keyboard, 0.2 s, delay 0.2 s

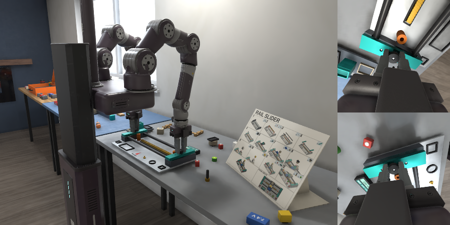R 52 491 1209, -1 100 1, -86 0 -51, 25. L -211 496 1550, -1 100 0, -60 -1 -80, 25. Base. Camera 567, 0 24 97, 100 1 0

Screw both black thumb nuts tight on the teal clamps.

R> e1 x25 L> q7 x25
